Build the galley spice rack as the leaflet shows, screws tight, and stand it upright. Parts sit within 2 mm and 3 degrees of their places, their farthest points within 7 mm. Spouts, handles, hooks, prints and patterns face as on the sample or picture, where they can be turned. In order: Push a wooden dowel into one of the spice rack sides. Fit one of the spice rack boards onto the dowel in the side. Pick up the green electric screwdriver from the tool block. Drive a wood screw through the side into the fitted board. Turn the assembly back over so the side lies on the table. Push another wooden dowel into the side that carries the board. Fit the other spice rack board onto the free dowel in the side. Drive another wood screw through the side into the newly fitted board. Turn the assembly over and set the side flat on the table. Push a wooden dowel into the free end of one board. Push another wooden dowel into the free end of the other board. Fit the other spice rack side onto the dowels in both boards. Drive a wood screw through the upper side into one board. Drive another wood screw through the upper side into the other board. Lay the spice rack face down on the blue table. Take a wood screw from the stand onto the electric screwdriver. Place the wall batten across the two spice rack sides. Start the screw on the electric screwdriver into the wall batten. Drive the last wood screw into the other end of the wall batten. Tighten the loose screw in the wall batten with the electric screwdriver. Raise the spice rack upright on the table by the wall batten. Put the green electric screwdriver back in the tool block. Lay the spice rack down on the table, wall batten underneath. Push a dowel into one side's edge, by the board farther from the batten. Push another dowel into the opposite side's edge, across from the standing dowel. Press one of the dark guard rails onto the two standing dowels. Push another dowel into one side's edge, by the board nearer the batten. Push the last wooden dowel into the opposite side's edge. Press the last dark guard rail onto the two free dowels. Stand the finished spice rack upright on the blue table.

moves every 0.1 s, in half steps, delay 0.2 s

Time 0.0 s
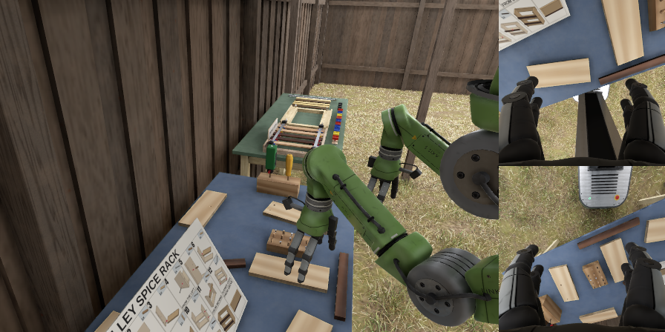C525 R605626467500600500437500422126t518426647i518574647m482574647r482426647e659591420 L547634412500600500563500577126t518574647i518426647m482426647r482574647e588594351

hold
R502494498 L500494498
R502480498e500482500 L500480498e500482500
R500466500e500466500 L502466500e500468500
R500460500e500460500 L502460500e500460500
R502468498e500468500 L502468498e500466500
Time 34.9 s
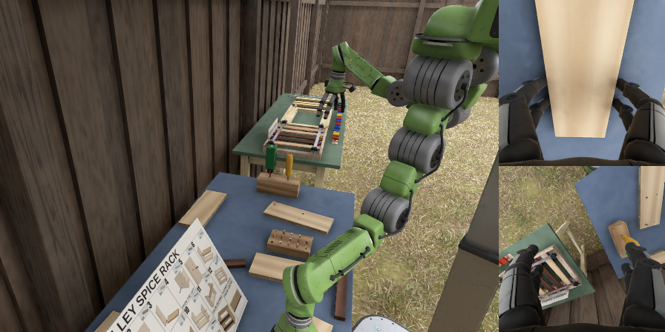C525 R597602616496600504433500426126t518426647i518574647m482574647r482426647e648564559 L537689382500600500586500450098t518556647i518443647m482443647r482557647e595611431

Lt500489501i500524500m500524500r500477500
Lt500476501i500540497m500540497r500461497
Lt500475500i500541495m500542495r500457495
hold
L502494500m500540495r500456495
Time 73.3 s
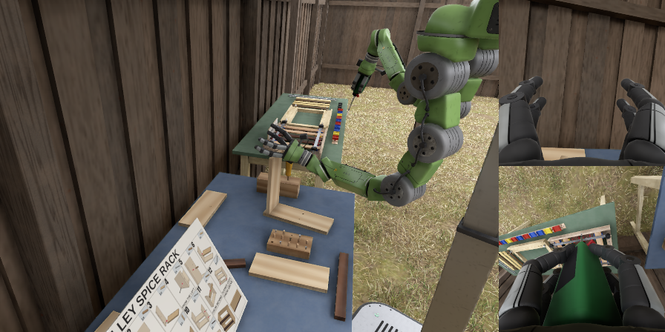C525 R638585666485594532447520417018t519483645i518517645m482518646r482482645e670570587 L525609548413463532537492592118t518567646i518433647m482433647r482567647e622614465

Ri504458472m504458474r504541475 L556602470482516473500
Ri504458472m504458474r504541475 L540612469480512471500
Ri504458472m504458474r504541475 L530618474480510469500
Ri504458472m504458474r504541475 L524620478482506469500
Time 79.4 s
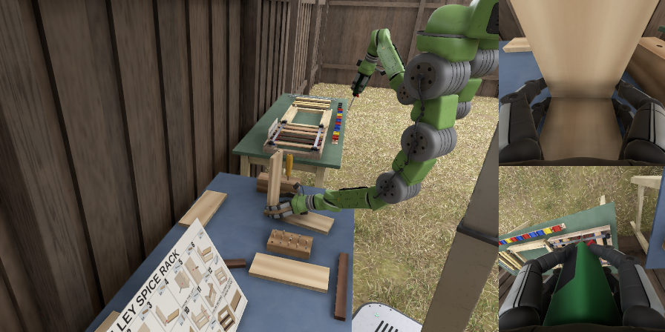C525 R638585666485594532447520417018t519483645i518517645m482518646r482482645e670570587 L536684550417538541545500589093t518554647i518445647m482445647r482554647e619614470

Ri504458471m505458474r505541475 L501462492466506523500
Ri504458471m505458474r505541475 L501460490462506525500
Ri504458471m505458474r505541475 L501458488460508525500
Ri504458471m505458474r505541475 L501458486462508523500
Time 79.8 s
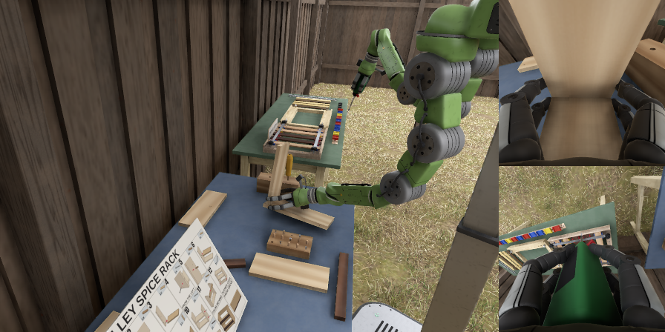C525 R638585666485594532447520417018t519483645i518517645m482518646r482482645e670570587 L536675549414535538547521586092t518554647i518445647m482445647r482554647e621613468

Ri504458471m505458474r505541475 L501458486462506523500
Ri504458471m505458474r505541475 L503460484462506525500
Ri504458471m505458474r505541475 L503460484462506525500
Ri504458471m505458474r505541475 L501460484460506523500
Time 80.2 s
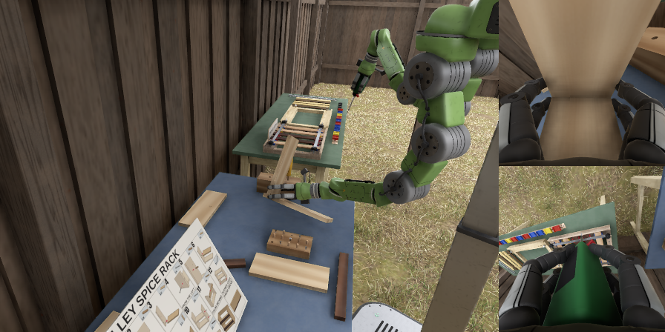C525 R638585666485594532447520417018t519483645i518517645m482518646r482482645e670570587 L536667547410529534544553572092t518554647i518445647m482445647r482554647e622611465

Ri504458471m505458474r505541475 L501458484460506523500
Ri504458471m505458474r505541475 L501458484462504523500
Ri504458471m505458474r505541475 L501460484462504523500
Ri504458471m505458474r505541475 L501458486462504525500
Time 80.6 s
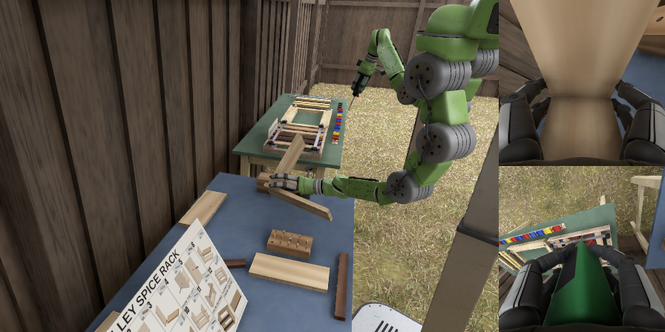C525 R638585666485594532447520417018t519483645i518517645m482518646r482482645e670570587 L536659544407521531535579551092t518554647i518445647m482445647r482554647e624610463

Ri505458471m505458474r505541475 L501460486462504525500
Ri505458471m505458474r505541475 L501460486462504523500
Ri505458471m505458474r505541475 L501460488460504523500
Ri505458471m505458474r505541475 L501460488460502523500
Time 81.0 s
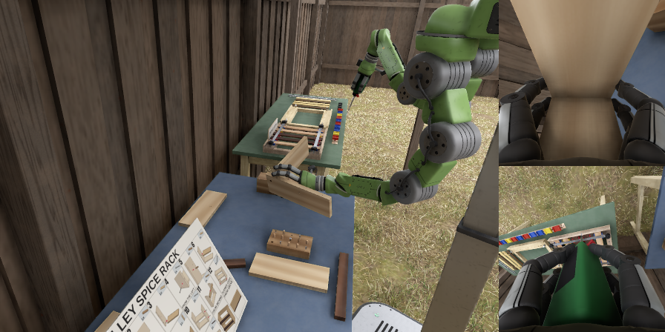C525 R638585666485594532447520417018t519483645i518517645m482518646r482482645e670570587 L536650541405512529519595525093t518554647i518445647m482445647r482554647e625608460

Ri505458471m505458474r505541475 L499462488462502523500
Ri505458471m505458474r505541475 L499462490462502523500
Ri505458471m505458474r505541475 L501462492462502523500
Ri505458471m505458474r505541475 L501462492462502523500
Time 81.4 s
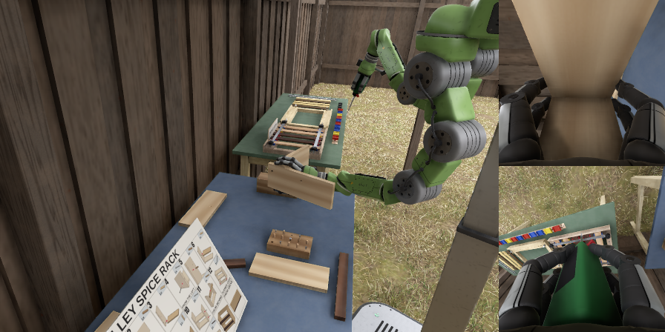C525 R638585666485594532447520417018t519483645i518517645m482518646r482482645e670570587 L536642539404503529501600495093t518554647i518445647m482445647r482554647e626607458

Ri505458471m505458474r505541475 L499464492462500523500
Ri505458471m505458474r505541475 L500466496462500523500
Ri505458471m505458474r505541475 L500468498462500523500
Ri505458471m505458474r505541475 L500472500462498525500
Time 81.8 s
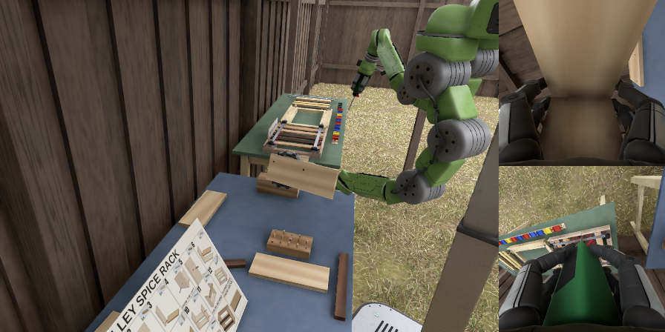C525 R638585666485594532447520417018t519483645i518517645m482518646r482482645e670570587 L536634538405494530484593466093t518554647i518445647m482445647r482554647e627606456

Ri505458471m505458474r505541475 L498474504462498525500
Ri505458471m505458474r505541475 L499478508462498525500
Ri505458471m505458474r505541475 L499482512464496525500
Ri505458471m505458474r505541475 L499486514464496527500
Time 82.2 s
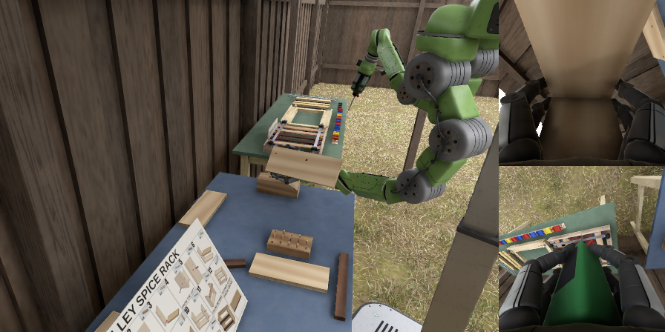C525 R638585666485594532447520417018t519483645i518517645m482518646r482482645e670570587 L536629539406486532469577444093t518554647i518445647m482445647r482554647e627605457

Ri505458471m505458474r505541475 L500490520464496527500
Ri505458471m505458474r505541475 L500498522464494527500
Ri505458471m505458474r505541475 L500502524466494527500
Rt497529484i505458471m505458474r505541475 L500506522468496525500
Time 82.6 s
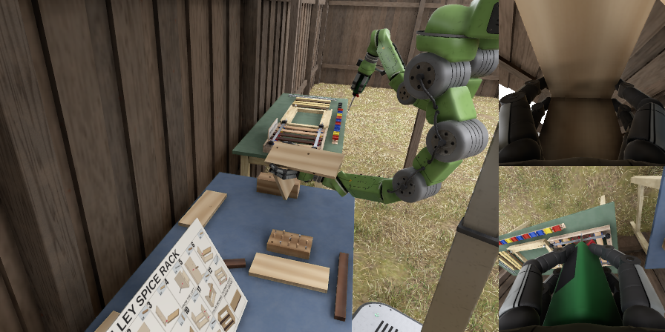C525 R638585666485594532447520417018t519483645i518517645m482518646r482482645e670570587 L535626542409476535458551425093t518554647i518445647m482445647r482554647e625606460

Ri505458471m505458474r505541475 L502508520470496522500
Ri505458471m505458474r505541475 L503508514473496520500
Rt498529484i505458471m505458474r505541475 L501508508477496518500
Ri505458471m505458474r505541475 L500512504483496513500
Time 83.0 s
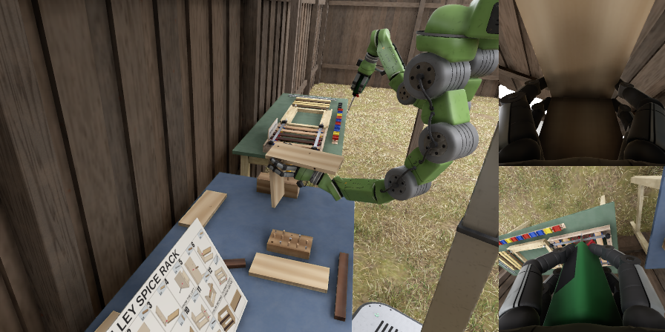C525 R638585666485594532447520417018t518483645i518517645m482518646r482482645e670570587 L535627548414467539453519413093t518554647i518445647m482445647r482554647e622608466

Ri505458471m505458474r505541475 L500518500489498509500
Ri505458471m505458474r505541475 L500522498494500504500
Ri505458471m505458474r505541475 L500522498
Ri505458471m505458474r505541475 L500516498
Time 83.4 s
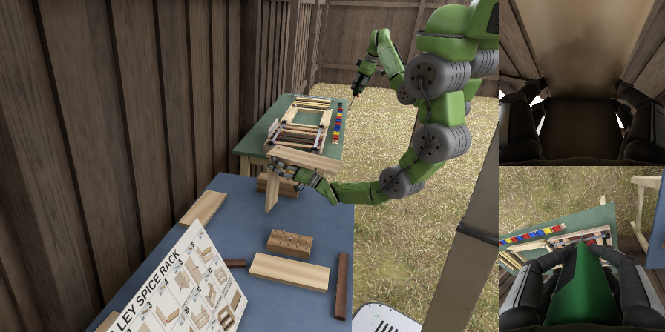C525 R638585666485594532447520417018t518483645i518517645m482518646r482482645e670570587 L536629550417462541455503411093t518554647i518445647m482445647r482554647e620609469

Ri505458471m505458474r505541475 L502506498498500496500
Ri505458471m505458474r505541475
Ri505458471m505458474r505541475 L502500496
Ri505458471m505458474r505541475
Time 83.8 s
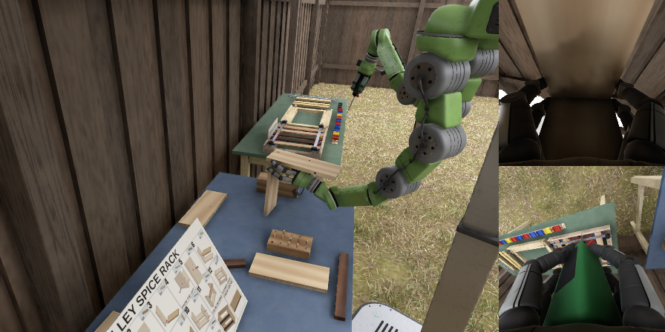C525 R638585666485594532447520417018t518483645i518517645m482518646r482482645e670570587 L535634550418461542454500411093t518554647i518445647m482445647r482554647e619610471

R495496492i505458471m505458474r505541475
R485498487502498500500i505458471m505458474r505541475
R470500480504496502500i505458471m505458474r505541475
R460502473504494502500i505458471m505458474r505541475
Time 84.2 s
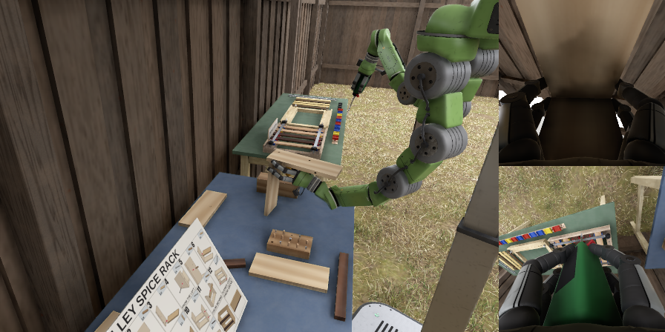C525 R638585666485594532447520417018t518483645i518517645m482518646r482482645e670570587 L536634550418462542454500411093t518554647i518445647m482445647r482554647e619610471

R449504468504494502500i505458471m505458474r505541475
R439504461506492502500i505458471m505458474r505541475
R430504453506492502500i505458471m505458474r505541475
R422504446504490502500i505458471m505458474r505541475
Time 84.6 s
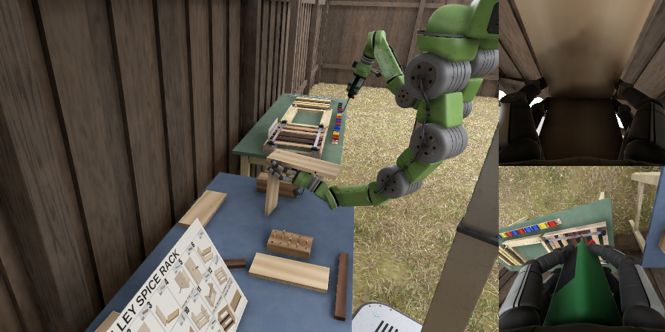C525 R631586662484593533449521416018t518483645i518517645m482518646r482482645e667573584 L536634550417462542455500411093t518554647i518445647m482445647r482554647e619610471

R411502439502488502500i505458471m505458474r505541475
R404500429500488502500i505458471m505458474r505541475
R400498421498488500500i504458471m505458474r505541475
R399494417498486500500i504458471m505458474r505541475
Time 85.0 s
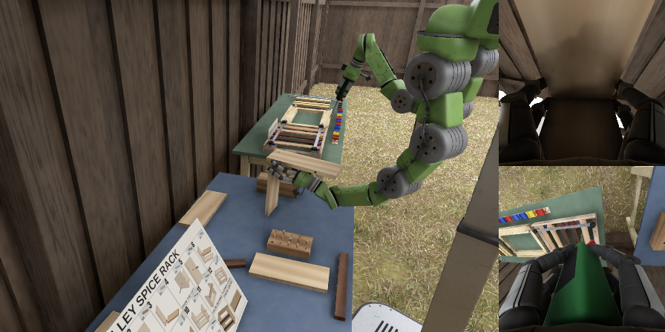C525 R616588653481591536455524414018t518483645i518517645m482518646r482482645e661577578 L536634550417463542455500411093t518554647i518445647m482445647r482554647e619610471

R399492415496486500500i504458471m505458474r505541475
R403490413496486500500i504458471m505458474r505541475
R405492413494486498500i504458471m505458474r505541475
R405490413494488498500i504458471m505458474r505541475
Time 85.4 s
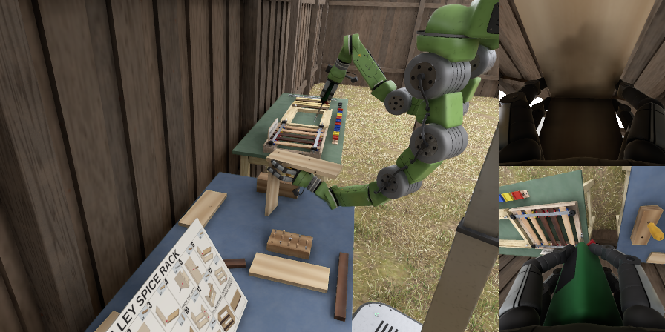C525 R591588635477592532464523410018t518483645i518517645m482518646r482482645e652576572 L536634550417463542455500411093t518554647i518445647m482445647r482554647e619610471

R405488409494488498500i504458471m505458474r505541475
R409486407494488498500i504458471m505458474r505541475
R413484406494486496500i504458471m505458474r505541475
R416482404492486495500i504458471m505458474r505541475
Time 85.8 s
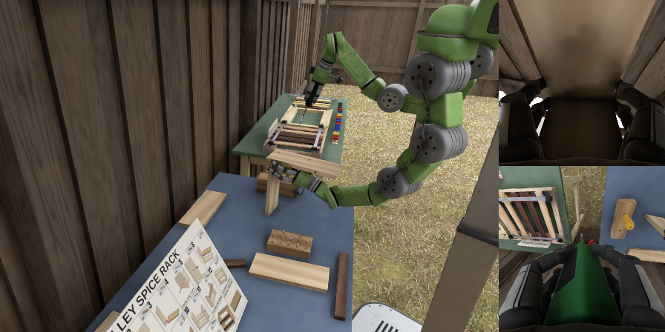C525 R573587619476593527472520406018t518483645i518517645m482518646r482482645e641571567 L536634550417463542455500411093t518554647i518445647m482445647r482554647e619610471

R418480402492488495500i504458471m505458474r505541475
R422478398491488493500i504458471m505458474r505541475
R428476395489488491500i504458471m505458474r505541475
R436472393489488491500i504458471m505458474r505541475
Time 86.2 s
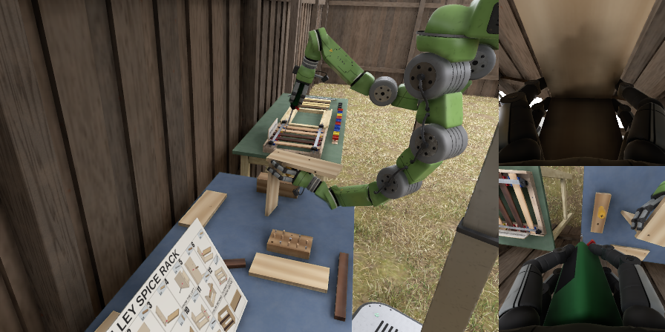C525 R552584596478596519482516403018t518483645i518517645m482518646r482482645e628563561 L536634550417463542455500411093t518554647i518445647m482445647r482554647e619610471

R448472396489488489500i504458471m505458474r505541475
R462474403487488487500i504458471m505458474r505541475
R475480414487490487500i504458471m505458474r505541475e464436473
R486488427487490485500i504458471m505458474r505541475e472442480 Le498504500
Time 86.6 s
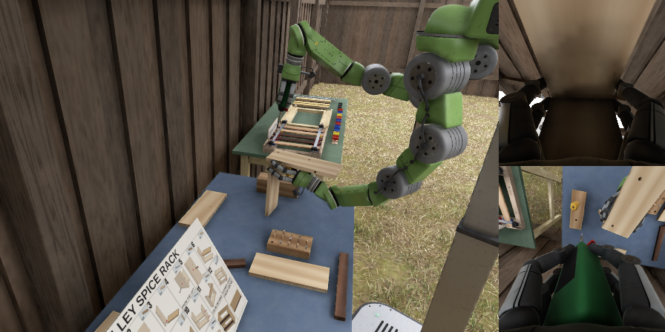C525 R538579574485598511492510401018t518483645i518517645m482518646r482482645e616550553 L535634550417463542455500411093t518554647i518445647m482445647r482554647e619610471

R496500446487492487500i504458471m505458474r505541475e477458488 L502500500500500500500
R504514472489494489500i504458471m505458474r505541475
R505514492i504458471m504458474r505541475
R504508500498500498500i504458471m504458474r504541475
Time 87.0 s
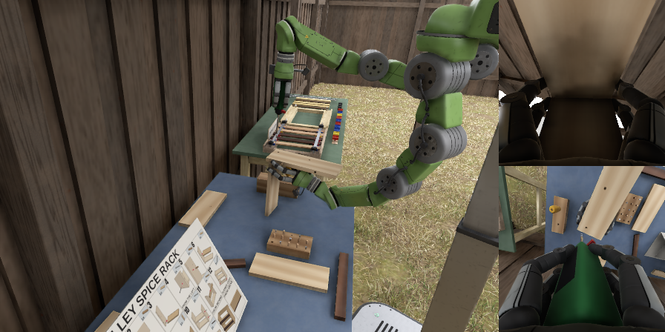C525 R534578558496600501499501400018t518483645i518517645m482518646r482482645e610539548 L535634550417462542455500411093t518554647i518445647m482445647r482554647e619610471

Ri504458471m504458474r504541475
R504496500i504458471m504458474r504541475
Ri504458471m504458474r504541475
R506500498i504458471m504458474r504541475
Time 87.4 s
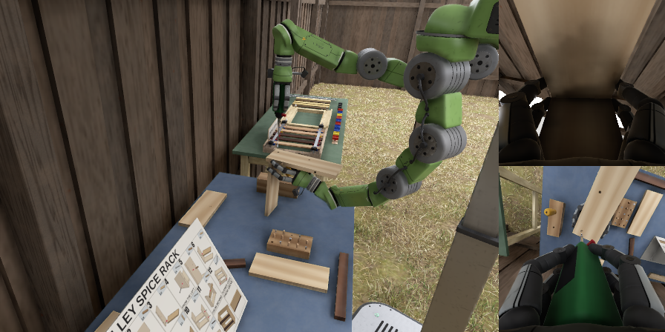C525 R534580556499600499500499400018t518483645i518517645m482518646r482482645e609538548 L535634550417462542455500411093t518554647i518445647m482445647r482554647e619610471

R508506497i504458471m504458474r504541475
R510512497i504458471m504458474r504541475
R510514499i504458471m504458474r504541475
R508514499i504458471m504458474r504541475
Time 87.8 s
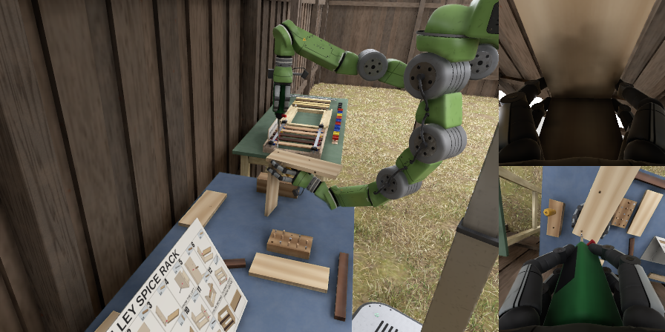C525 R534581556499600499500499400018t518483645i518517645m482518646r482482645e609540548 L535634550417462542455500411093t518554647i518445647m482445647r482554647e619610471

R506514500i504458471m504458474r504541475 Li500568479r500433478
R504514498i504458471m504458474r504541475
R504512498i504458471m504458474r504541475
R504506500i504458471m504458474r504541475
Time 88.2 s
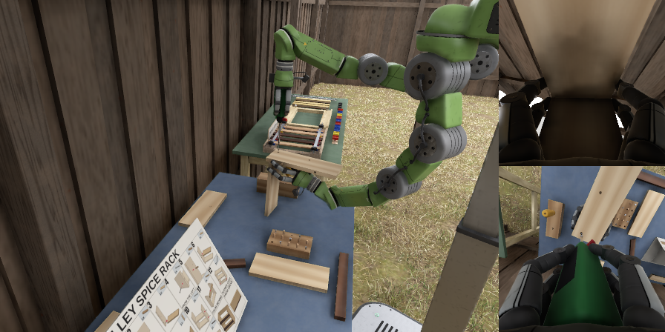C525 R535584556499600499500499400018t518483645i518517645m482518646r482482645e610543548 L535634550417462542455500411093t518554647i518445647m482445647r482554647e619610471

R504502500i504458471m504458474r504541475
Ri504458471m504458474r504541475
Ri504458471m504458474r504541475
Ri504458471m504458474r504541475
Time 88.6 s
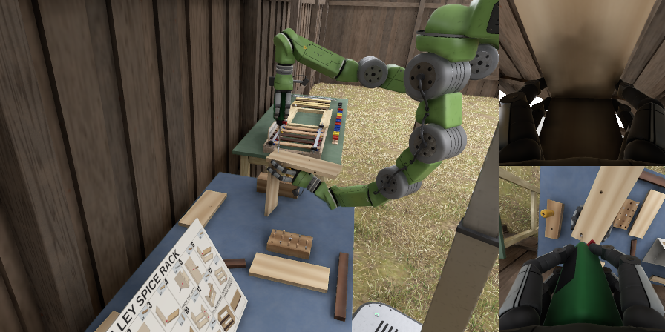C525 R535587556499600499500499400018t518483645i518517645m482518646r482482645e610545548 L535634550417462542455500411093t518554647i518445647m482445647r482554647e619610471

Ri504458471m504458474r504541475
Ri504458471m504458474r504541475
R506496502i504458471m504458474r504541475
Ri504458471m504458474r504541475
Ri504458471m504458474r504541475
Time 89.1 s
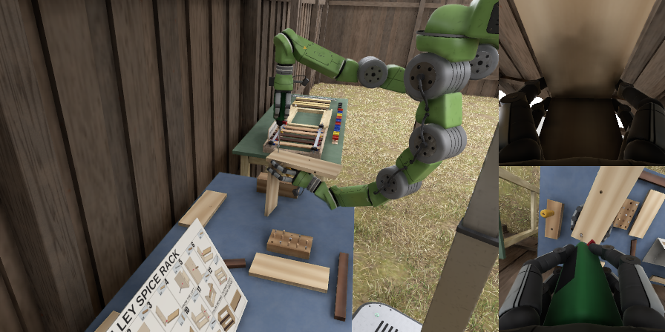C525 R535587556499600499500499400018t518483645i518517645m482518646r482482645e610545548 L535634550417462542455500411093t518554647i518445647m482445647r482554647e619610471

Ri504458471m504458474r504541475
Ri504458471m504458474r504541475
Ri504458471m504458474r504541475
R504504500i504458471m504458474r504541475
R504514498500500498500i504458471m504458474r504541475
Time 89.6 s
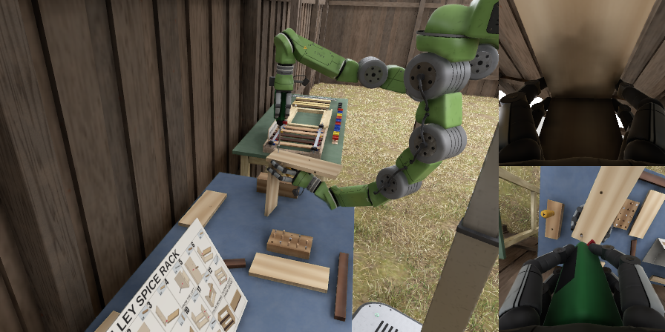C525 R536587556499600499500499400018t518483645i518517645m482518646r482482645e611545548 L535634550417462542455500411093t518554647i518445647m482445647r482554647e619610471

R504518498i504458471m504458474r504541475
R504512500i504458471m504458474r504541475
R506508500i504458471m504458474r504541475
R506510500i504458471m504458474r504541475
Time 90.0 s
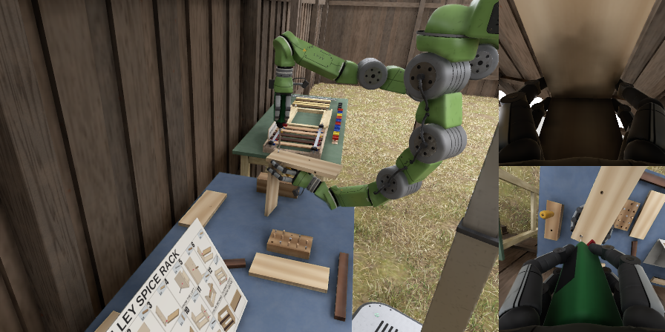C525 R536590556500600499500499400018t518483645i518517645m482518646r482482645e610547548 L535634550417462542455500411093t518554647i518445647m482445647r482554647e619610471

R504512500i504458472m504458475r504541475
Ri504458472m504458475r504541475
R504514500i504458472m504458475r504541475
R504516500i504458471m504458474r504541475
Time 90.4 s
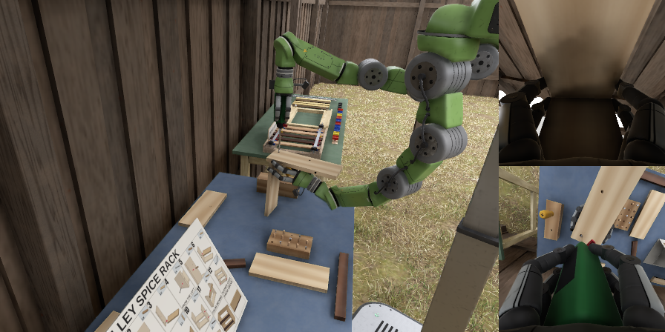C525 R536590556499600499500499400018t518483645i518517645m482518646r482482645e610547548 L536634550417462542455500411093t518554647i518445647m482445647r482554647e619610471

R504516500i504458471m504458474r504541475
R504518500i504458472m504458475r504541475
R504518500i504458472m504458475r504541475
R504520500i504458472m504458474r504541475
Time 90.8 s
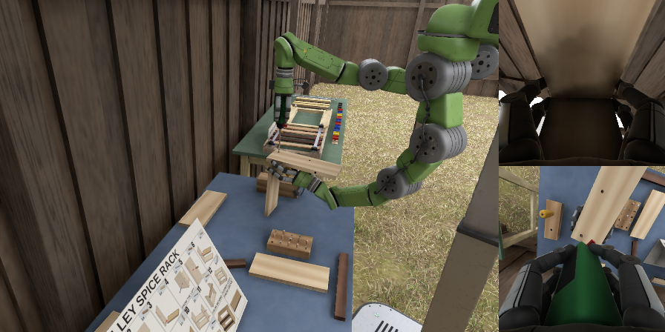C525 R536590556499600499500499400018t518483645i518517645m482518646r482482645e610547548 L536634550418462542455500411093t518554647i518445647m482445647r482554647e619610471

R504520500i504458472m504458474r504541475
R506522500i504458472m504458474r504541475
Ri504458472m504458474r504541475
Rt500530483i500459474m500458473
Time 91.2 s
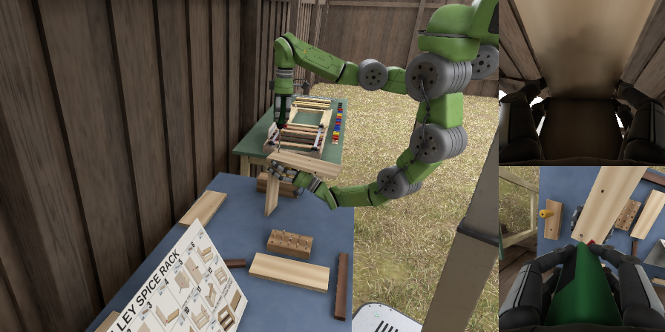C525 R536591556499600499501499400018t518483645i518517645m482518646r482482645e610548548 L536634550418462542455500411093t518554647i518445647m482445647r482554647e619610471

R504520500500500498500
hold
hold
R504520500
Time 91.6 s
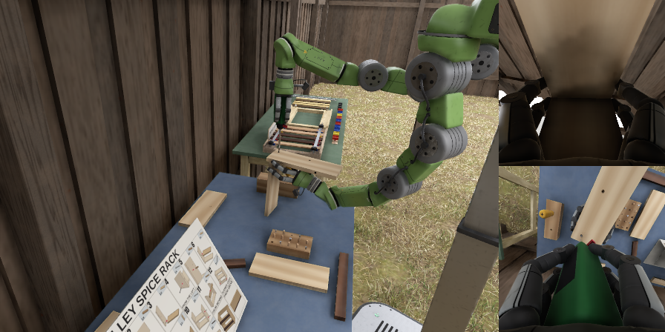C525 R536591556499600499501499400018t519484645i518517645m482518645r482482645e611548548 L536634550418462542455500411093t518554647i518445647m482445647r482554647e619610471

R506528500
R506536500
R506540500
hold
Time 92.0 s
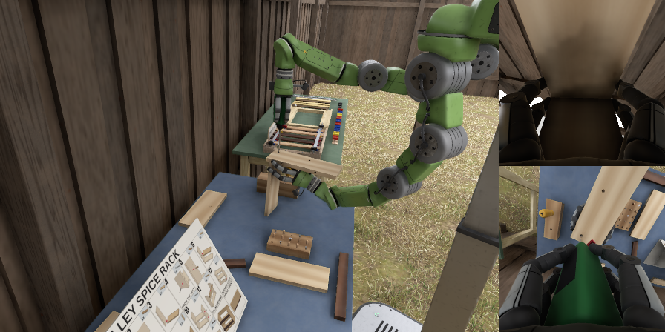C525 R536591556499600499501499400018t519484645i518517645m482518645r482482645e611548548 L536634550418462542454500411093t518554647i518445647m482445647r482554647e619610471

R504542502
R504544502
R504544502
hold
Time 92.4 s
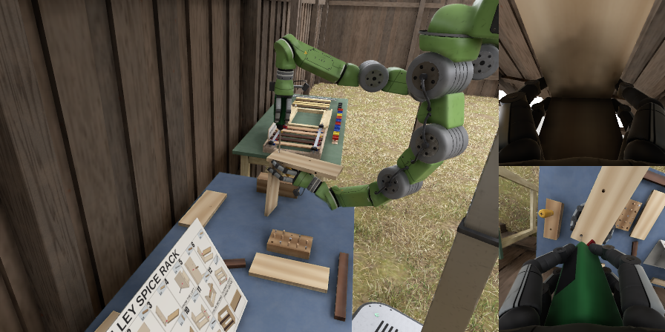C525 R536592555498600499501499400018t519484645i518518645m482518645r482482645e610549548 L536634550418462542454500411093t518554647i518445647m482445647r482554647e619610472

R504544502
R504544502
L498500500
R504544500
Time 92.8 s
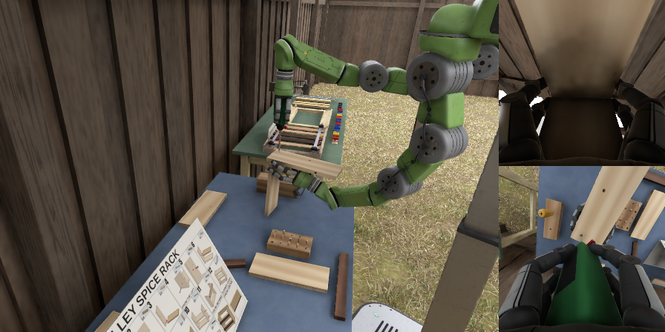C525 R536592556498600499502499400018t519484645i518518645m482518645r482482645e610549548 L536634550418462542454500411093t518554647i518445647m482445647r482554647e619610471

R504544500
R504544502
R504544502
R504544502
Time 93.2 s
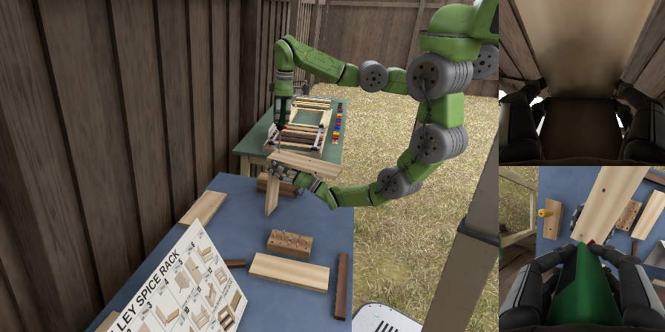C525 R536593555499600499502499400018t519484645i518518645m482518645r482482645e610549548 L536634550418462542454500411093t518554647i518445647m482445647r482554647e619610471

R504546502
hold
hold
hold
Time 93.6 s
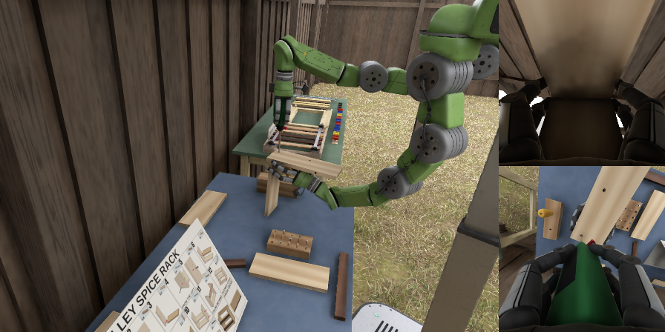C525 R536593556499600499502499400018t519484645i518518645m482518645r482482645e610549548 L536634550418462542454500411093t518554647i518445647m482445647r482554647e619610471

R506546502
hold
hold
R504546502
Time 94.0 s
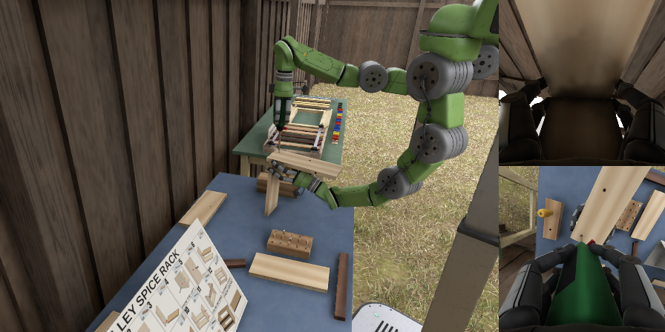C525 R536593556499600499502499400018t519484645i518518645m482518645r482482645e610550548 L536634550418462542454500411093t518554647i518445647m482445647r482554647e619610471

hold
R504546502
hold
R506546500
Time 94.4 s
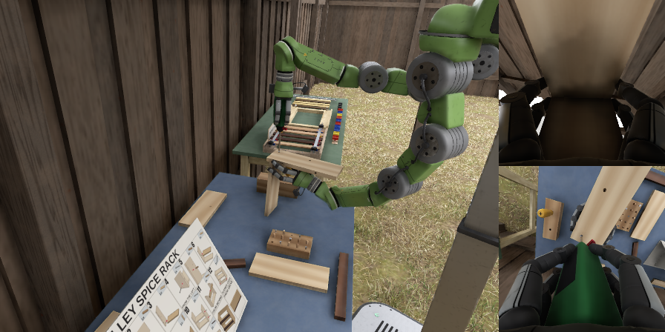C525 R536594556499600499502499400018t519484645i518518645m482518645r482482645e610550548 L536634550418462542454500411093t518554647i518445647m482445647r482554647e619610471

R506546500
R504546502
R504546502
R504546502
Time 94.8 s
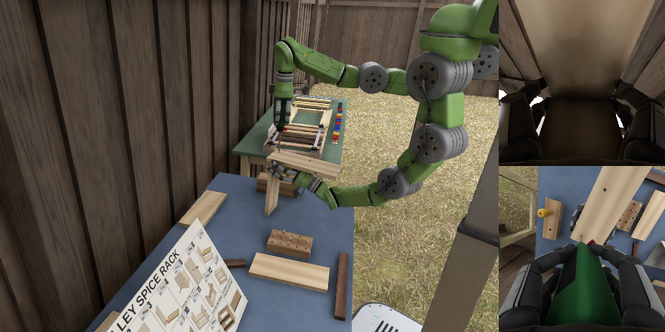C525 R536594555499600499502499400018t519484645i518518645m482518645r482482645e610550548 L536634550418462542454500411093t518554647i518445647m482445647r482554647e619610471

R506548502
hold
hold
hold
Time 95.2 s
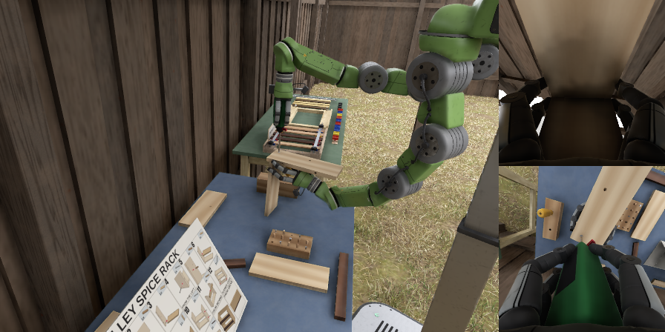C525 R536594556499600499502499400018t519484645i518518645m482518645r482482645e610550548 L536634550418462542454500411093t518554647i518445647m482445647r482554647e619610471

R504546502
R504546502
R504548502
hold
